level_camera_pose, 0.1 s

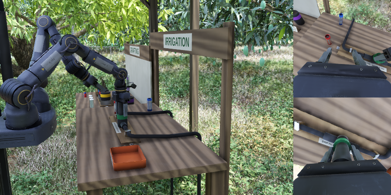R -151 422 1558, 0 100 0, 66 0 -75, 58. L -287 314 1742, 64 67 38, 51 0 -86, 68. Base. Camera 515, -1 21 98, 100 3 0
R462605639500600500566500425058 L428578685564567538551500414068 B500500500

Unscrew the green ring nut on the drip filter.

R462605639500600500566500425048 L428579686
